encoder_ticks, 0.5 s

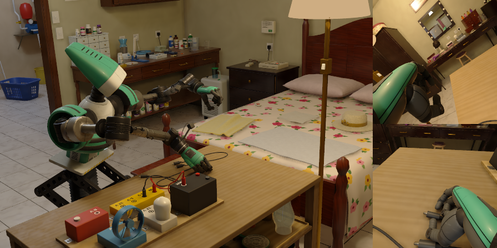R joints 118 17 -115 101 -136 68 -30, 612 48 -3, 34 45 -83, 80 -59 1, 12, tips 18 28 107, 17 66 108, 6 44 74, -10 40 66, -21 39 59. L joints 76 75 -38 121 65 -48 28, 600 232 228, 52 -19 -84, -78 30 -55, 11, tips 18 -28 106, 17 -65 108, 7 -43 74, -10 -40 66, -21 -39 60. Torso joints 128. Camera 1271 -1707 815, -37 88 -31, 92 38 -5
3393,2241,735,3201,499,2819,1712,12,18,28,107,17,66,108,6,44,74,-10,40,66,-21,39,59,2908,2897,1621,3420,2791,1498,2368,11,18,-28,106,17,-65,108,7,-43,74,-10,-40,66,-21,-39,60,128

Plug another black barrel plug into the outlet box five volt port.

3390,2240,734,3199,497,2817,1714,4,18,33,106,18,61,108,6,44,75,-10,40,66,-20,40,59,2909,2895,1621,3419,2791,1497,2367,11,18,-28,106,17,-66,108,7,-43,74,-10,-40,66,-21,-39,60,128
